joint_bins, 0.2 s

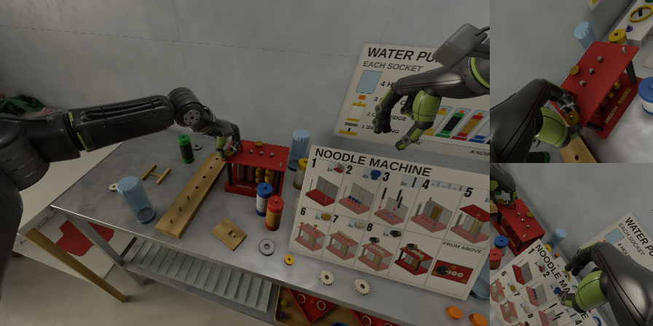R joints 128 68 -95 119 93 -82 42, 422 -261 1181, 0 0 -100, 98 18 0, 34, tips 15 22 125, 24 72 126, 7 71 125, -10 40 66, -22 39 59. L joints 93 30 -96 85 80 -50 22, 587 59 988, 0 -1 -100, -80 61 -1, 18, tips 16 -30 124, 24 -62 125, 6 -64 124, -10 -42 56, -22 -42 51. Torso joints 431. Base. Head 1 43. Camera 105 0 1405, 73 1 -69, 2 -100 0

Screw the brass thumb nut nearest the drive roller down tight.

128 128 128 128 128 128 128 91 128 128 128 128 128 128 128 128 128 128 128 128 128 128 128 129 128 127 130 122 127 138 7 128 132 129 129 126 128 128 126 129 128 128 128 128 128 128 128 128 128 128 128 128
